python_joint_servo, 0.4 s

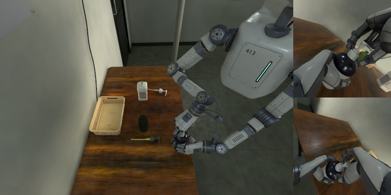R joints 30 31 -64 120 4 -94 75, 391 -78 890, 0 -2 -100, 98 -17 1, 47, tips 15 16 124, 24 78 126, 6 78 125, -10 40 64, -22 39 57. L joints 2 -2 -17 60 107 -39 -43, 392 -97 809, -5 -96 -27, -100 7 -5, 54, tips 16 -10 124, 21 -79 125, 4 -79 125, -12 -81 121, -27 -83 109. Torso joints 650. Camera 747 59 1592, -43 -48 -76, -72 69 -3
right.servo_j([0.521, 0.549, -1.115, 2.088, 0.074, -1.648, 1.308])
right.gripper.move(0.047)
right.move_thumb(0.015, 0.016, 0.124)
right.move_index(0.024, 0.078, 0.126)
right.move_middle(0.006, 0.078, 0.125)
right.move_ring(-0.010, 0.040, 0.064)
right.move_little(-0.022, 0.039, 0.057)
left.servo_j([0.038, -0.033, -0.304, 1.039, 1.871, -0.677, -0.753])
left.gripper.move(0.054)
left.move_thumb(0.016, -0.010, 0.124)
left.move_index(0.021, -0.079, 0.125)
left.move_middle(0.004, -0.079, 0.125)
left.move_ring(-0.012, -0.081, 0.121)
left.move_little(-0.027, -0.083, 0.109)
torso.move(0.650)

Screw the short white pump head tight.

right.servo_j([0.614, 0.760, -1.134, 2.149, 0.358, -1.281, 0.930])
right.gripper.move(0.060)
right.move_thumb(0.015, 0.009, 0.124)
right.move_index(0.024, 0.085, 0.126)
right.move_middle(0.006, 0.084, 0.125)
right.move_ring(-0.010, 0.040, 0.067)
right.move_little(-0.021, 0.039, 0.059)
left.servo_j([0.043, -0.037, -0.301, 1.021, 1.874, -0.680, -0.759])
left.gripper.move(0.039)
left.move_thumb(0.018, -0.038, 0.120)
left.move_index(0.020, -0.066, 0.124)
left.move_middle(0.004, -0.073, 0.124)
left.move_ring(-0.012, -0.076, 0.121)
left.move_little(-0.027, -0.082, 0.109)
torso.move(0.652)
